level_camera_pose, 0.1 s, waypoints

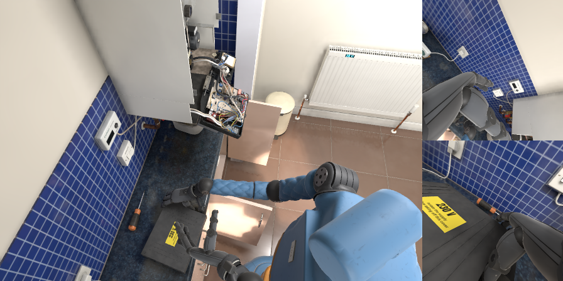R -205 1276 460, -21 97 -15, -97 -20 11, 96, tips 17 -29 114, 31 119 115, 6 108 123, -18 104 121. L -68 783 241, -18 1 98, 88 -44 17, 96, tips 17 13 122, 29 -106 124, 6 -107 125, -18 -107 121. Camera 1302, -3 84 55, 100 4 0
R449819365479597485403480511096t500500500i500500500m500500500r500500500 L483696310482501598588456517096t500500500i500500500m500500500r500500500

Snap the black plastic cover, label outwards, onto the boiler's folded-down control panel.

R449819365479597484403481511077t499540512i498476509m500494500r499507499
